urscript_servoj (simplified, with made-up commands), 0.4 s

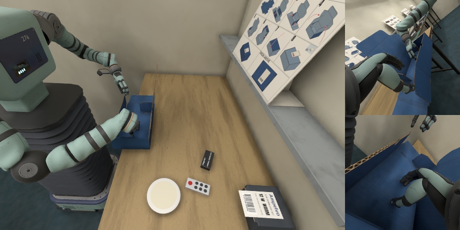R joints 38 24 -38 86 89 -85 -22, 443 -48 815, 0 -3 -100, 5 100 -3, 48, tips 12 9 105, 18 69 105, 4 69 105. L joints -3 49 -17 132 70 -47 -5, 351 163 903, 26 -31 -91, -57 71 -40, 54, tips 13 -6 104, 17 -73 105, 4 -73 105. Torso joints 287. Base. Camera 618 -539 1405, 1 73 -68, 100 2 3
right: servoj([0.6572, 0.4235, -0.6630, 1.5054, 1.5480, -1.4808, -0.3777])
right: rq_move(104)
right: set_thumb([0.012, 0.009, 0.105])
right: set_index([0.018, 0.069, 0.105])
right: set_middle([0.004, 0.069, 0.105])
left: servoj([-0.0570, 0.8572, -0.3031, 2.2953, 1.2202, -0.8132, -0.0822])
left: rq_move(85)
left: set_thumb([0.013, -0.006, 0.104])
left: set_index([0.017, -0.073, 0.105])
left: set_middle([0.004, -0.073, 0.105])
set_torso([0.287])
set_base([0.000, 0.000, 0.0000])

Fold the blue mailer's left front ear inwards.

right: servoj([0.6584, 0.4149, -0.6761, 1.4824, 1.5249, -1.4806, -0.3805])
right: rq_move(91)
right: set_index([0.018, 0.071, 0.107])
right: set_middle([0.004, 0.074, 0.107])
left: servoj([-0.4064, 0.9181, -0.2737, 2.3493, 1.3090, -0.4639, -0.5115])
left: rq_move(57)
left: set_thumb([0.013, -0.002, 0.104])
left: set_index([0.017, -0.077, 0.105])
left: set_middle([0.004, -0.077, 0.105])
set_base([0.000, 0.000, -0.0001])
